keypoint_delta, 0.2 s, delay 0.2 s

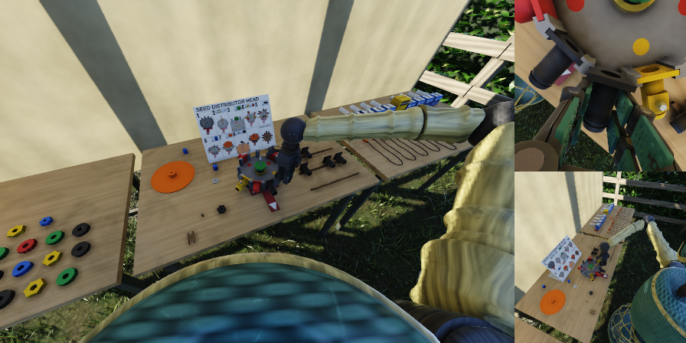R 119 562 479, 0 100 0, 62 0 78, 27. Base. Head -4 48. Camera 1493, 0 74 67, 100 0 0

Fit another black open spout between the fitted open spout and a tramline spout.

R500523500505501508493501492 B500500500
